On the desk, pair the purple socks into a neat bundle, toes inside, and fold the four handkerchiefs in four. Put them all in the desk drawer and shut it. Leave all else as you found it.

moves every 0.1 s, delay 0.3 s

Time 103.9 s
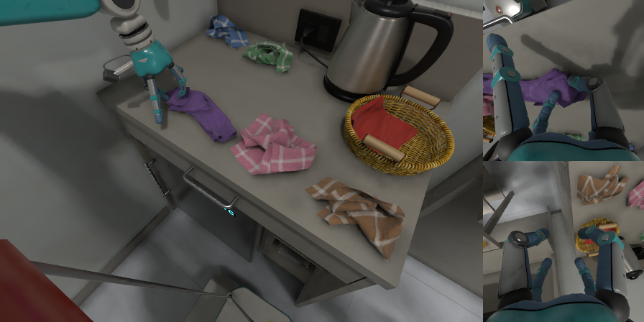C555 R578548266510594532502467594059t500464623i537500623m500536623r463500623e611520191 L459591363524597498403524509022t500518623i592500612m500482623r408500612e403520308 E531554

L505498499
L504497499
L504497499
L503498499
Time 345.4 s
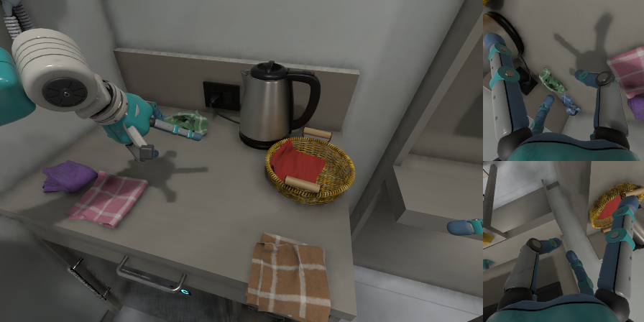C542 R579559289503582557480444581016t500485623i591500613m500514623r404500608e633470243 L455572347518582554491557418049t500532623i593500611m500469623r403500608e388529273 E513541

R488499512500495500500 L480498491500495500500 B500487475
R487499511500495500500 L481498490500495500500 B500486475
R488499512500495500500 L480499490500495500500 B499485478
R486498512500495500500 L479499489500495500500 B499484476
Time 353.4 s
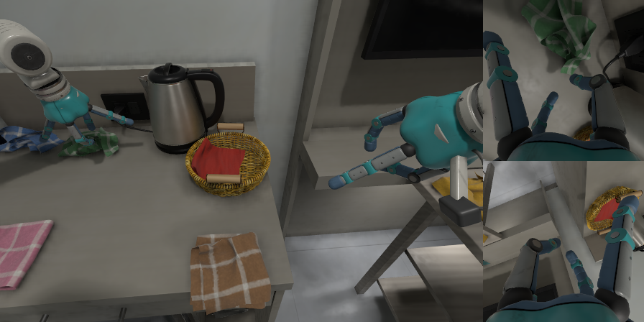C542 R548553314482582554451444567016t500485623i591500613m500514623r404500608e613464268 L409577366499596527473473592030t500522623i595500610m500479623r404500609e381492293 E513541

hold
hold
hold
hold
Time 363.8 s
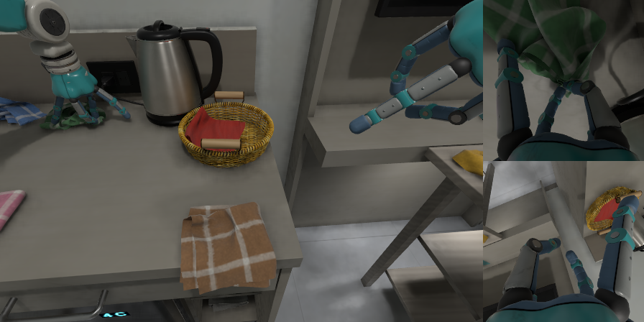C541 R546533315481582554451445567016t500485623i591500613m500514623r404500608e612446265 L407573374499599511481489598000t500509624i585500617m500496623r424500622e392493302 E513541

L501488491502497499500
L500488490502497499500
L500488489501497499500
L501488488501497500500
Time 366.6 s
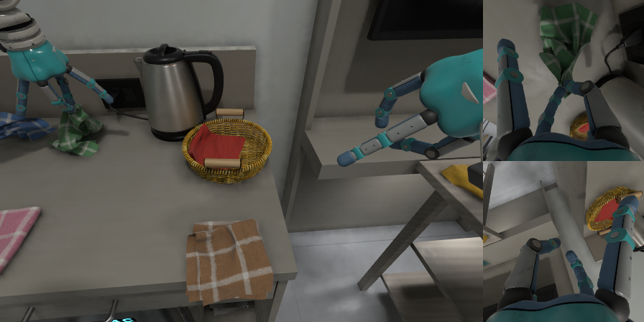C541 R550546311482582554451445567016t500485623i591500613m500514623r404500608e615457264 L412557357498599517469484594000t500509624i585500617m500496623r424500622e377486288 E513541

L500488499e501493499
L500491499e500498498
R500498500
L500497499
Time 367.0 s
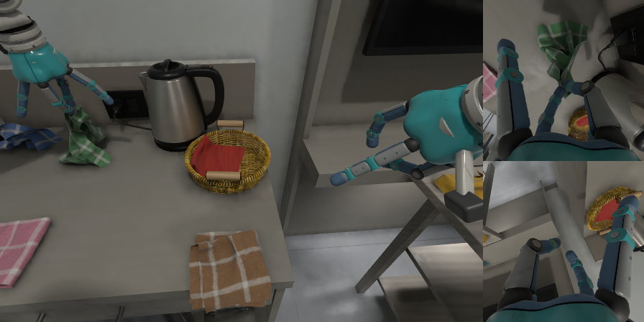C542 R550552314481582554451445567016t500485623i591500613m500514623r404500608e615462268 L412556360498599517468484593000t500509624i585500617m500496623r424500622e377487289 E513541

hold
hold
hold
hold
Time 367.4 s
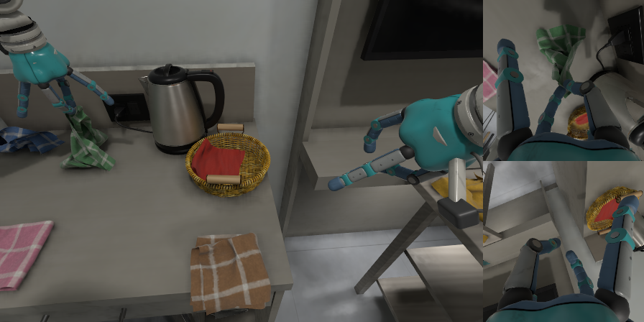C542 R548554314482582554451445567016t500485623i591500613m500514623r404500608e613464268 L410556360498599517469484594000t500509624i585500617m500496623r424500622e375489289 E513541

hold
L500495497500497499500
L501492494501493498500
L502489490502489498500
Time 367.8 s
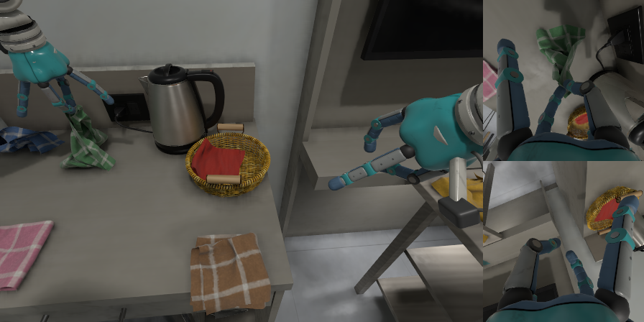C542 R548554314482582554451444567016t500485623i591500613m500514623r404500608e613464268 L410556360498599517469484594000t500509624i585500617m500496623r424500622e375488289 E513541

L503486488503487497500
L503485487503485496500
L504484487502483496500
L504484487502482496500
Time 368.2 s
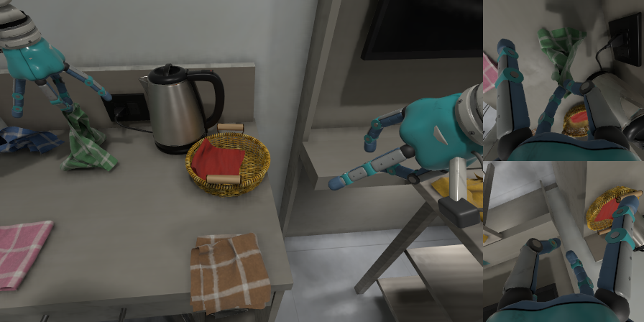C542 R548554314482582554451444567016t500485623i591500613m500514623r404500608e613464268 L411553358499598518459483590000t500509624i585500617m500496623r424500622e373487288 E513541

L504485486503482496500
L505485486503483496500
L505485487503483496500
L505485488503483496500
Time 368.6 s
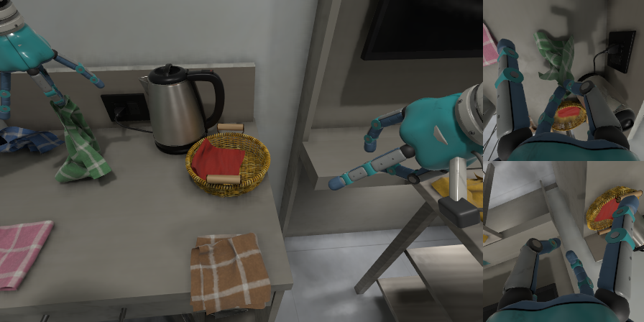C542 R548554314482582554451444567016t500485623i591500613m500514623r404500608e613464268 L413547353500598522437483576000t500509624i585500617m500496623r424500622e369484284 E513541

L504486488502483496500
L504487488502483494500
L505487488502483493500
L505486488502484493500
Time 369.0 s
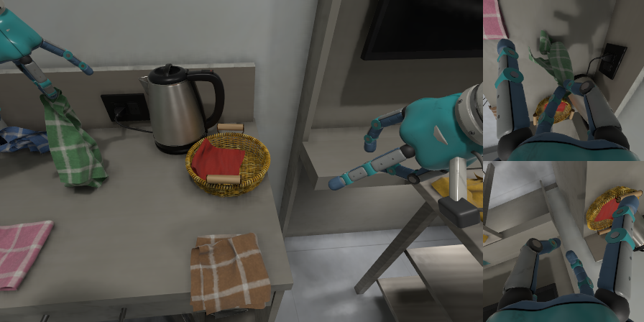C541 R548554314482582554451444567016t500485623i591500613m500514623r404500608e613464268 L415541347499596527419484556000t500509624i585500617m500496623r424500622e366481280 E513541

L505487488502484493500
L506488489502483493500
L506488489502483493500
L505488489503484493500
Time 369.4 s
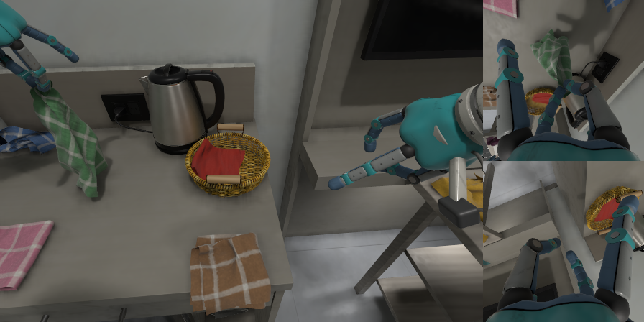C541 R548554314482582554451444567016t500485623i591500613m500514623r404500608e613464268 L417536342501596530406491533000t500509624i585500617m500496623r424500622e363479277 E513541

L506488489503484493500
L506488489502484492500
L506489490502484492500
L506490490502485493500
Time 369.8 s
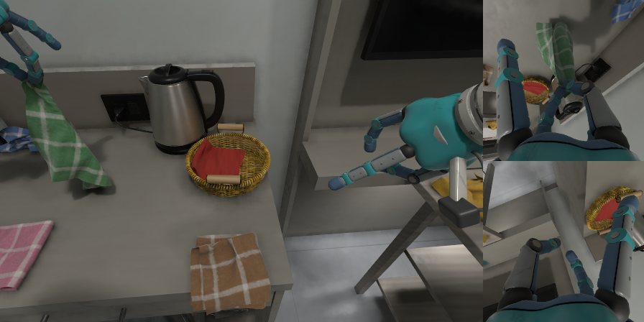C542 R548554314482582554451444567016t500485623i591500613m500514623r404500608e613464268 L419531338503594534400500508000t500509624i585500617m500496623r424500622e361477274 E513541

L505491491502486494500
L504493494501489496500
L503495495501492497500
hold
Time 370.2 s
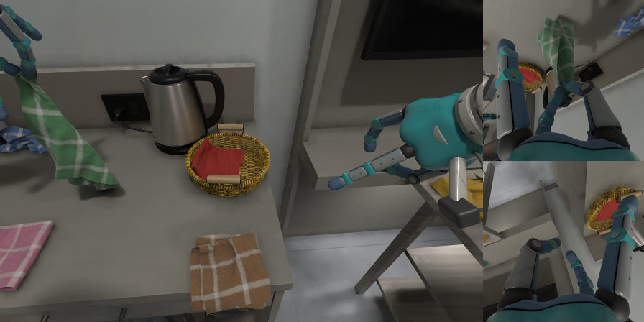C542 R548554314482582554451444567016t500485623i591500613m500514623r404500608e613464268 L422527333505592538402512484000t500509624i585500617m500496623r424500622e359475272 E513541

L500498498500499499500
hold
hold
hold
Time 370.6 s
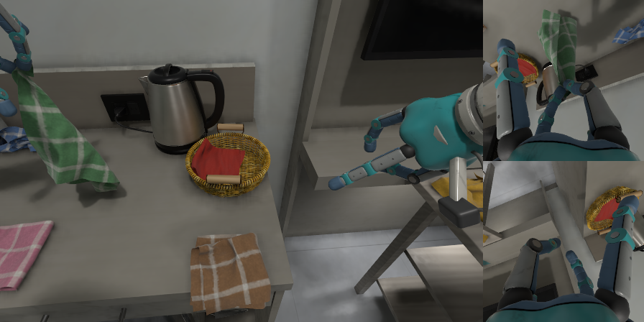C542 R548554314482582554451444567016t500485623i591500613m500514623r404500608e613464268 L423525331505591540405517472000t500509624i585500617m500496623r424500622e359475271 E513541

hold
R500499499
L501499500 B500500501
R501499498 L502499500 B500500502
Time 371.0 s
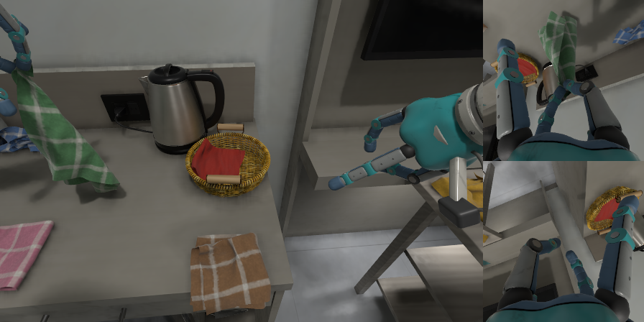C542 R548554314482582554451444567016t500485623i591500613m500514623r404500608e613464268 L423525331505591540406518472000t500509624i585500617m500496623r424500622e359475271 E513541

L502498501 B500500505
R502499499 L502498500 B500500508
R502498498500501500500 L502499500500501500500 B500500510
R502498496 L503499500 B500501511
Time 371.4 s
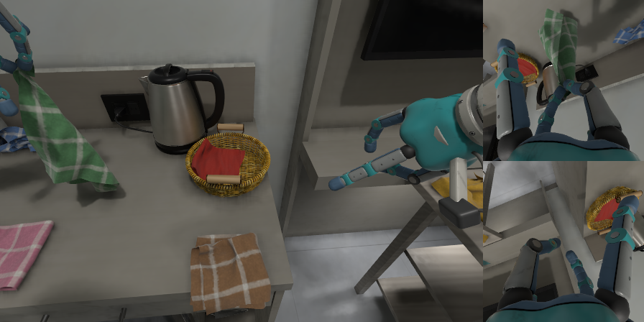C541 R549554314482582554451444567016t500485623i591500613m500514623r404500608e613464268 L424525331505592540406518472000t500509624i585500617m500496623r424500622e359475272 E513541

R504498496500501500500 L505498502501501500500 B500501512
R506499496500502500500 L507498504501502500500 B500501514
R506499495500503500500 L508499505500502500500 B500502515
R506498494 L509499505500503500500 B500503516
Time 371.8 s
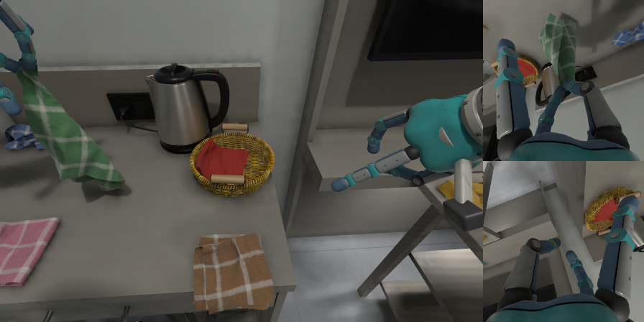C542 R549554313482582554451445567016t500485623i591500613m500514623r404500608e613464267 L424525332505592540405517472000t500509624i585500617m500496623r424500622e360476272 E513541

R508498494500502500500 L510498506500503500500 B500503516
R510499493500503500500 L511498506500503500500 B500504518
R510499493500504500500 L512499506500503500500 B500505519
R509499493500504500500 L513499506500503500500 B500505520
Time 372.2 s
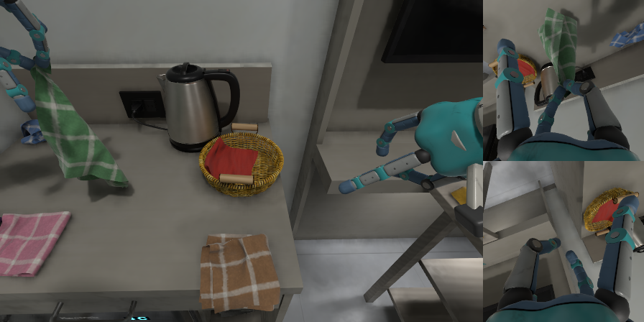C541 R551552311483582555453445569016t500485623i591500613m500514623r404500608e615463265 L427523332506591540405518475000t500509624i585500617m500496623r424500622e361478273 E513541

R510499492501504500500 L514499507500504500500 B500506521
R511499490501503500500 L515499508500504500500 B499507522
R512498490500504500500 L516498507501504500500 B499508522
R511498489500504500500e506499493 L517498507501504500500 B499509523
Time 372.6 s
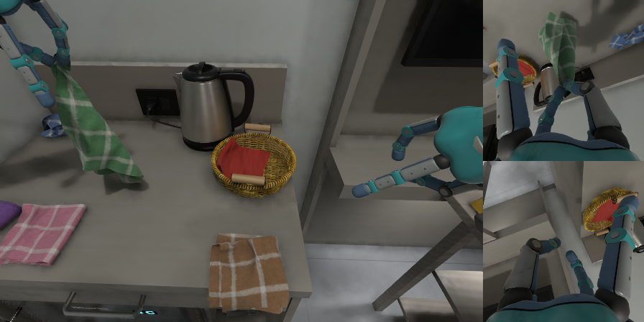C541 R555552308486582555457445571016t500485623i591500613m500514623r404500608e618463263 L432523335508591540404518479000t500509624i585500617m500496623r424500622e365481278 E513541

R511499489500504500500e506499493 L517499507500504500500 B499510523
R512499489500505500500 L518499508500504500500 B499511524
R512499489500505500500 L518498507500505500500 B499512524
R512499488500505500500 L519498507500505500500 B499513523
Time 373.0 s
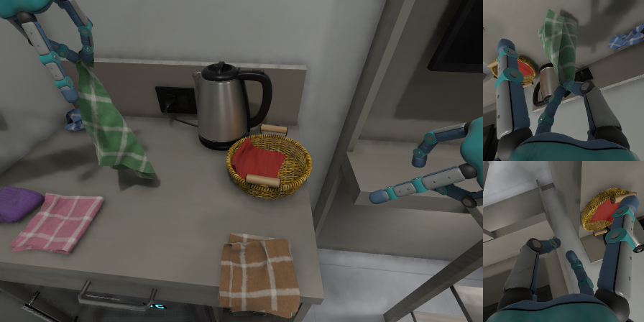C541 R564549303489582557461444573016t500485623i591500613m500514623r404500608e626461257 L443520338511591539403517486000t500509624i585500617m500496623r424500622e374481282 E513541

R512498487500505500500 L519499506500505500500 B498514523
R511498487500504500500 L519499506501505500500 B498514524
R511498487500504500500 L518498505501504500500 B499515527
R509499488500504500500 L517498504500504500500 B500516525
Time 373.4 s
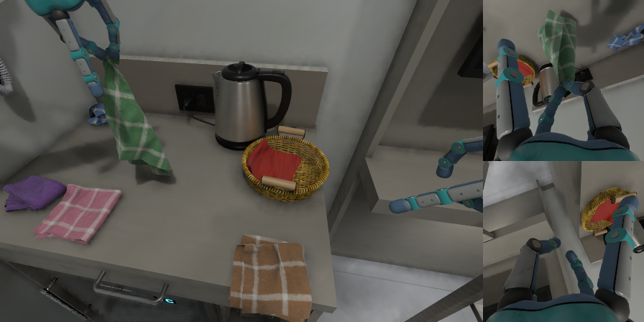C541 R563557300494582557467444576016t500485623i591500613m500514623r404500608e622469254 L445527345514592538402517493000t500509624i585500617m500496623r424500622e374491292 E513541

R511500488500505500500 L519499506500505500500 B499517522
R512499486500505500500 L522499506500505500500 B499518521
R511498485500505500500 L521498503500504500500 B500519524
R508498486500504500500 L516498502500504499500 B500520522
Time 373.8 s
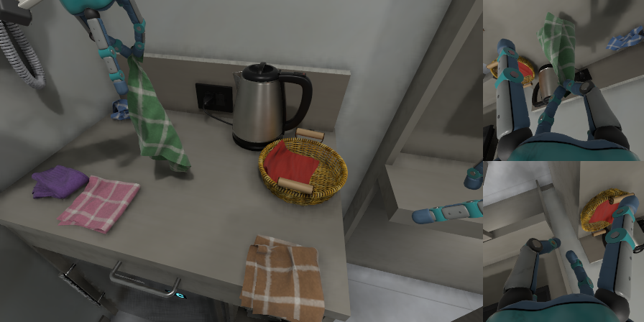C541 R572555293497582557471444578016t500485623i591500613m500514623r404500608e630468249 L456526345516591537401517499000t500509624i585500617m500496623r424500622e384491293 E513541

R508499488500504499500e504500493 L517499504500504499500 B500521519
R509499487500504500500e503499493 L518498503500504500500 B501521522
R508499487500504500500 L516498501501504500500 B501522519
R507499488500504500500 L516499502501504500500 B501523515
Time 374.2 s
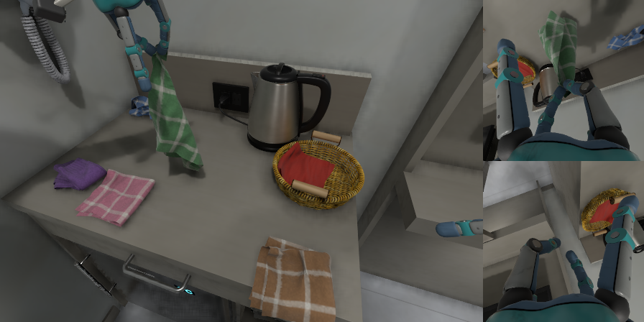C541 R577555287501582557478444580016t500485623i591500613m500514623r404500608e634468243 L466526347519591536402518507000t500509624i585500617m500496623r424500622e391492298 E513541

R507498487500504500500 L516498501500504500500 B502524518
R506498490500503500500 L512498500500503500500 B502524516
R505499491500503500500 L511499501500502500500 B502525511
R505499490 L512498501500503500500 B503525513
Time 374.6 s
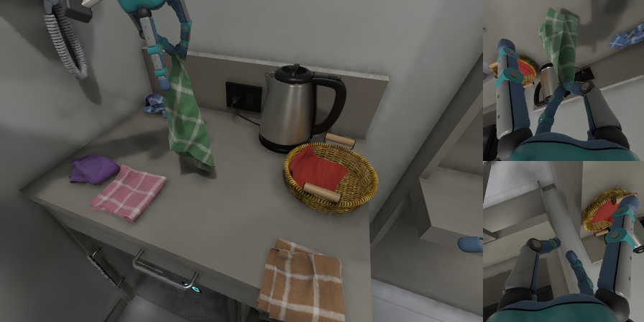C542 R580559282505582557483445582016t500485623i591500613m500514623r404500608e635472239 L474530350521591535402517513000t500509624i585500617m500496623r424500622e397496302 E513541

R504499491500502500500 L510498500 B504526513
R503499493500502500500 L508499500500502500500 B504527508
R503499493500502500500 L509499500500502500500 B504527506
R503498492501502500500e500499499 L508498499500502500500 B504527506
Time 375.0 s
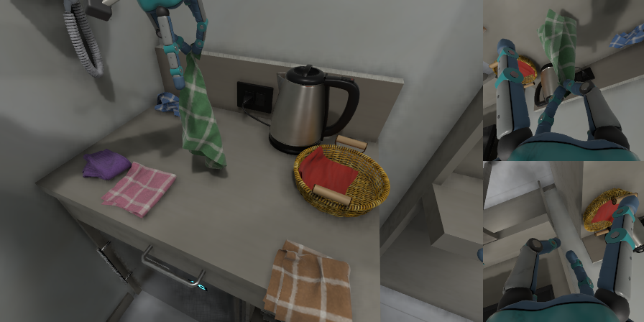C541 R585558282507582557486445582016t500485623i591500613m500514623r404500608e639471239 L481529354522591534403517517000t500509624i585500617m500496623r424500622e404495307 E513541

R502498495e494490513 L505498499 B504527504
R500498497500501500500e489482525 L503498499
R501499498e487482525 L502499500501501500500e503502500
R501500497e488486520 L502500499e502506502
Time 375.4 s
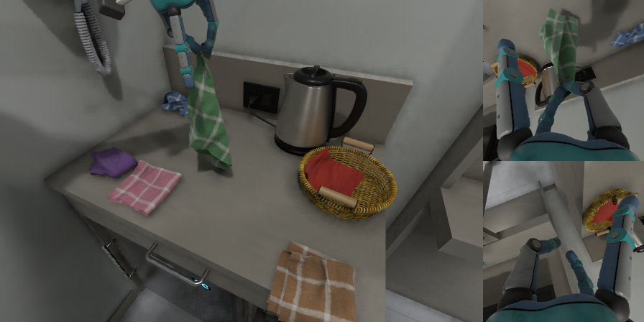C541 R587558278510582557489444582016t500485623i591500613m500514623r404500608e639471237 L485529354523592533404517521000t500509624i585500617m500496623r424500622e407495308 E513541

R501499497500501500500e490490515 L502499498
Re493491511 L502496500
R500498499
hold
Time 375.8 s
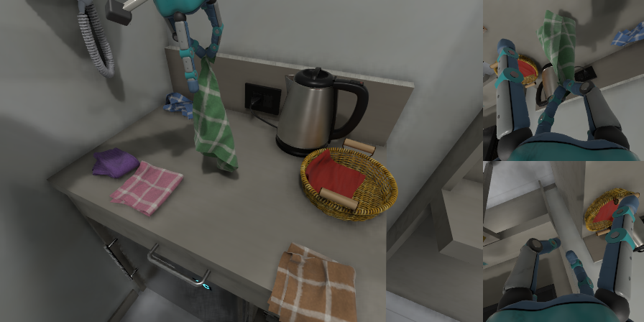C542 R584553275510582557489444582016t500485623i591500613m500514623r404500608e631458244 L483524351523591533404517521000t500509624i585500617m500496623r424500622e405490305 E513541

R500499498 L500498499
hold
hold
B500500500
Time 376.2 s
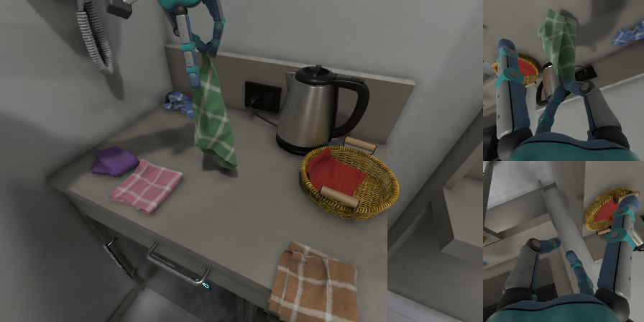C542 R585556276510582557490444582016t500485623i591500613m500514623r404500608e630460248 L484527352524591533404517521000t500509624i585500617m500496623r424500622e406493306 E513541

hold
hold
R502499497500501500500e491492512 L504498500500501500500
Re480483526 L506500502
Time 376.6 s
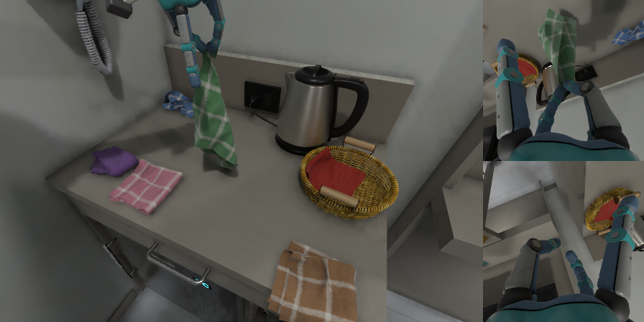C542 R585556276510582556489445583016t500485623i591500613m500514623r404500608e630460248 L484527352524591533404517521000t500509624i585500617m500496623r424500622e406493305 E513541

Re479487524 L501499499
R498498498e497499504 L496498497
R499498500e510507489 L496498497
R500499502500499500500e518515477 L498498499500499500500
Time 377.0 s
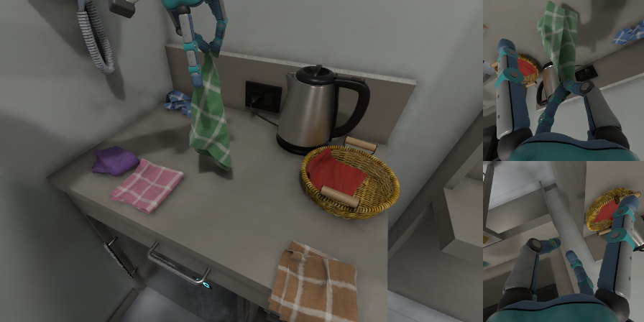C541 R588558276511582556491444583016t500485623i591500613m500514623r404500608e628458254 L489529355524591533404517523000t500509624i585500617m500496623r424500622e410495309 E513541

Re517512479 L499499500
hold
hold
hold
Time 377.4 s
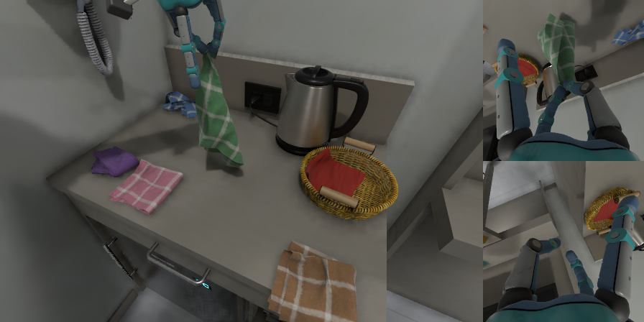C541 R588558277511582556491444583016t500485623i591500613m500514623r404500608e631461251 L487529354524591533404517522000t500509624i585500617m500496623r424500622e409495309 E513541

R500499499
hold
hold
hold
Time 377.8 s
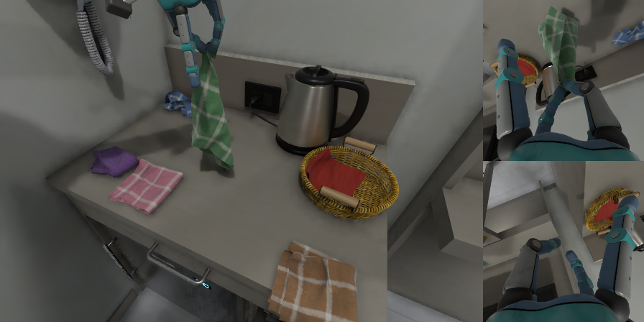C542 R585556276510582557490444582016t500485623i591500613m500514623r404500608e630460248 L484527352523591533404517521000t500509624i585500617m500496623r424500622e406493306 E513541

hold
hold
hold
hold
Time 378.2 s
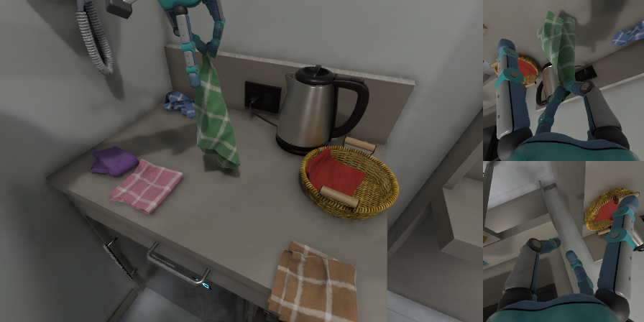C542 R585556276510582557490444582016t500485623i591500613m500514623r404500608e630460248 L484527352523591533404517521000t500509624i585500617m500496623r424500622e406493306 E513541

hold
hold
hold
hold
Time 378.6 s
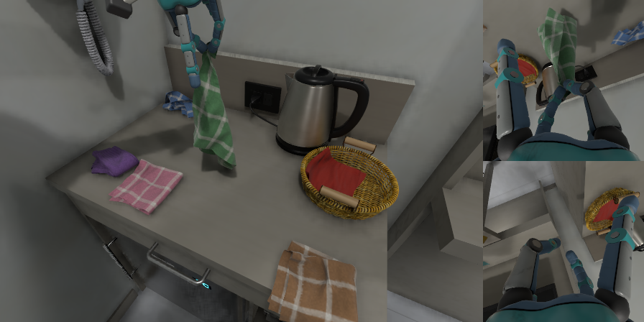C542 R585556276510582557490444582016t500485623i591500613m500514623r404500608e630460248 L484527352523591533404517521000t500509624i585500617m500496623r424500622e406493306 E513541

hold
hold
hold
hold
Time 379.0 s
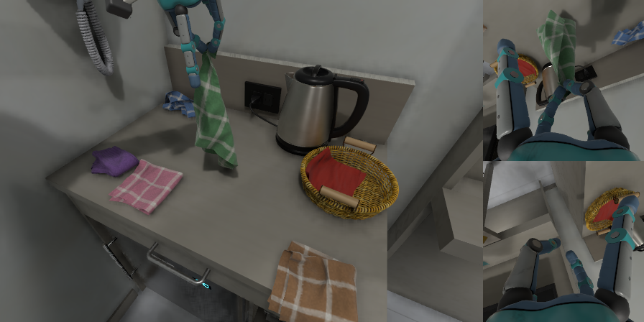C542 R585556276510582557490444582016t500485623i591500613m500514623r404500608e630460248 L484527352523591533404517521000t500509624i585500617m500496623r424500622e406493306 E513541

hold
hold
hold
hold
hold
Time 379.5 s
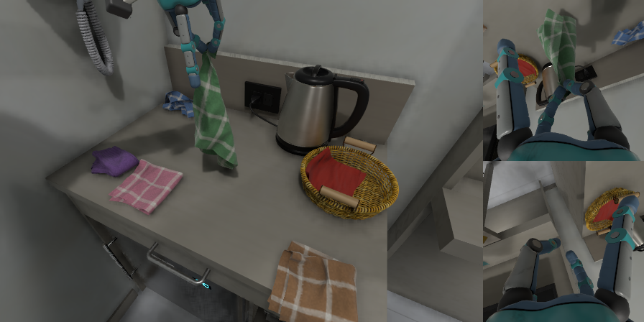C542 R585556276510582557490444582016t500485623i591500613m500514623r404500608e630460248 L484527352523591533404517521000t500509624i585500617m500496623r424500622e406493306 E513541

hold
hold
R497499501501501502500t500497499m500504500 L499497498500499499500
R493499502502502505500t500496499e505507494 L499496496499497498500
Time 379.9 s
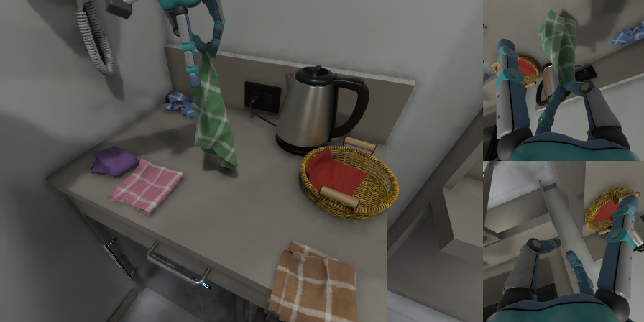C542 R585556276510582557490444582016t500485623i591500613m500514623r404500608e630460248 L484527352523591533404517521000t500509624i585500617m500496623r424500622e406493306 E513541

R490499504502503508500t500497500e509512487 L499495494498495497500
R488499504503504511500e509515485 L499494493498494497500
R486499506504504512500e509514487 L498493493498493496500
R484499507504504513500 L497494492497492496500
